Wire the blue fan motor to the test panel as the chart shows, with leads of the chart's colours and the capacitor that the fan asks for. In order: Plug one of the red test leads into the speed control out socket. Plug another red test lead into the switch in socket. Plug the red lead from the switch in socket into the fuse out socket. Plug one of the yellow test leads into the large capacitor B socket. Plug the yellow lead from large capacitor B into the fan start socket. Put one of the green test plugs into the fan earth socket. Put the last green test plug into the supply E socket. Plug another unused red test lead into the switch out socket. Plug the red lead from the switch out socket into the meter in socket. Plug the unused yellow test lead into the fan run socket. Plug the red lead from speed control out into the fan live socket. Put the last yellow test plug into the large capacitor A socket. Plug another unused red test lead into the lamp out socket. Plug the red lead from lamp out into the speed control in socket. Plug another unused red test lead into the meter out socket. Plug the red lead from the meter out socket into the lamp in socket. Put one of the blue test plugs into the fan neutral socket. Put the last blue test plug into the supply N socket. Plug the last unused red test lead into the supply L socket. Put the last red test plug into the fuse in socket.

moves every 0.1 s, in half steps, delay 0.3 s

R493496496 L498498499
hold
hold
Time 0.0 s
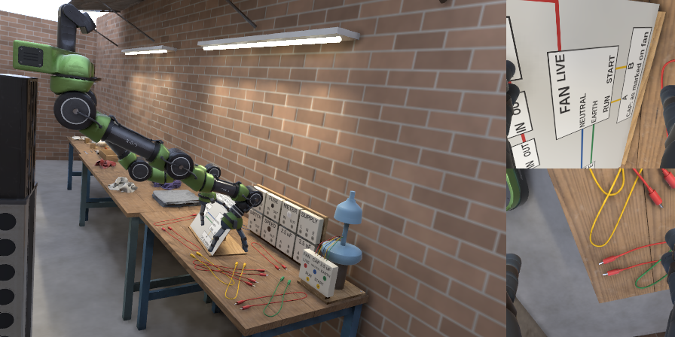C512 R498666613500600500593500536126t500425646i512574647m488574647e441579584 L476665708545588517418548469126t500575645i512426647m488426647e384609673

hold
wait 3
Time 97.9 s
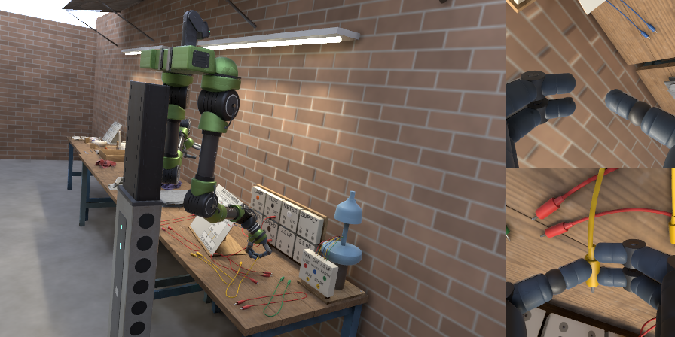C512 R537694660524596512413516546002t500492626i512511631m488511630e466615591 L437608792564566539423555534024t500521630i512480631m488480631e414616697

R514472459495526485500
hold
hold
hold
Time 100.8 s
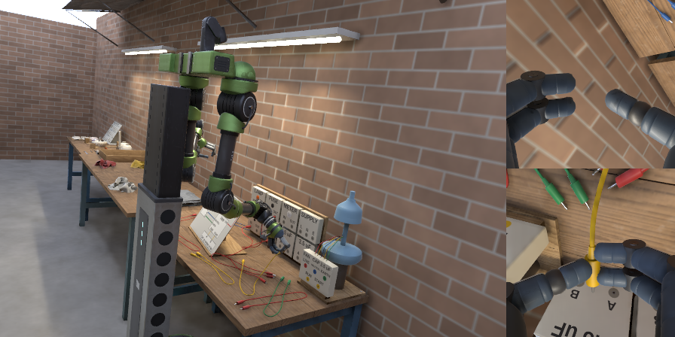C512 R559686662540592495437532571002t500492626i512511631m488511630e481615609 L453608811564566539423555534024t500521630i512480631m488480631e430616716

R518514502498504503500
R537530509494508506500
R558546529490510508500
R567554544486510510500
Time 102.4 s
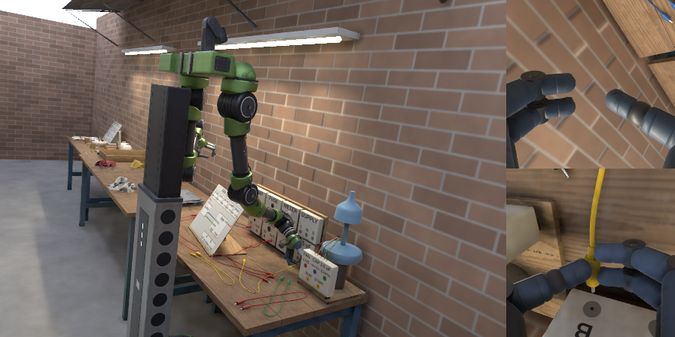C512 R580701666525594475444535575002t500492626i512511631m488512630e505613638 L453608811564566539423555533024t500521630i512480631m488480631e430616716

hold
R506500501
R516500505499500502500
R524500510
R526500511498502503500
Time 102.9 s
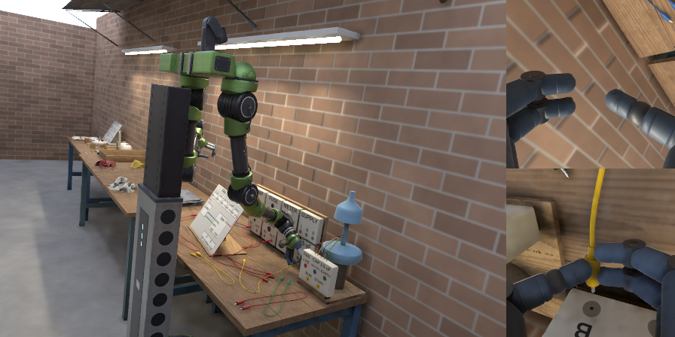C512 R580701666525594475443535575002t500492626i512511631m488512630e505613638 L453608811564566539423555534024t500521630i512480631m488480631e430616716

R524500510
R518500509
R515498507
R510498506
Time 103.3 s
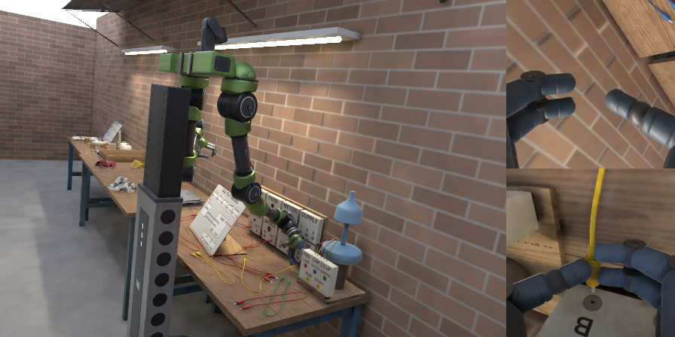C512 R585701668523594474443535575002t500492626i512511631m488512630e510611642 L453608811564566539423555533024t500521630i512480631m488480631e430616716

R510498506
R512498507
R514500508501500498500
R517498511504498498500
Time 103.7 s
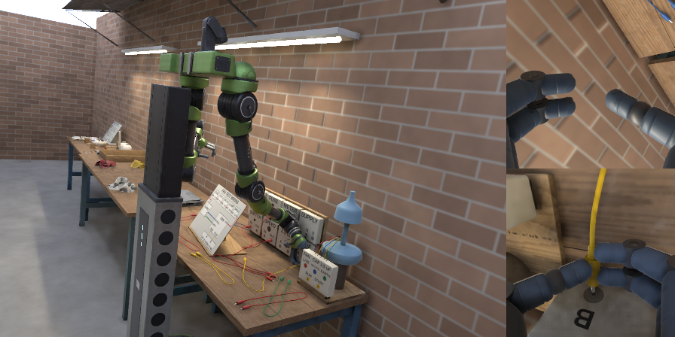C512 R587701670523594474443535575002t500492626i512511631m488512630e513609645 L453608811564566539423555534024t500521630i512480631m488480631e430616716

R520498513505498496500
R521498511503498495500
R520498513503498495500
hold
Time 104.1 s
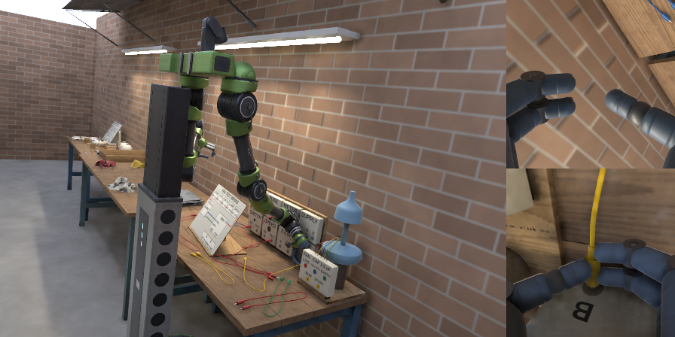C512 R588701671524594475443534575002t500492626i512511631m488512630e514608646 L453608811564566539423555534024t500521630i512480631m488480631e430616716

hold
hold
hold
hold
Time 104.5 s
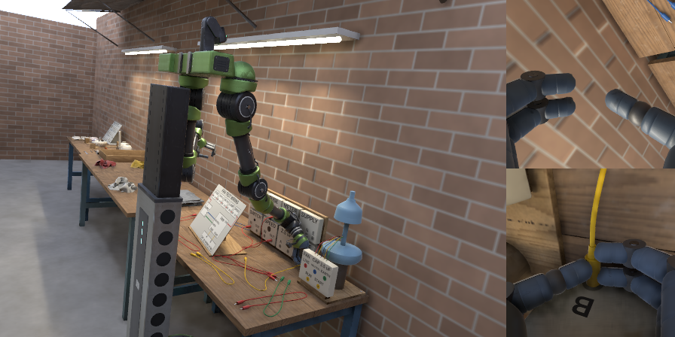C512 R590702672526594476443535575002t500493625i512511631m488512630e515608647 L452608811564566539423555534024t500521630i512480631m488480631e430616716

R506498501t500516488i500483489m500484490
R501500498t500506496i500492494m500492495
R499500497t500493502i500504498m500503499
Rt500487504i500509500m500508500
Rt500485504i500509500m500509500
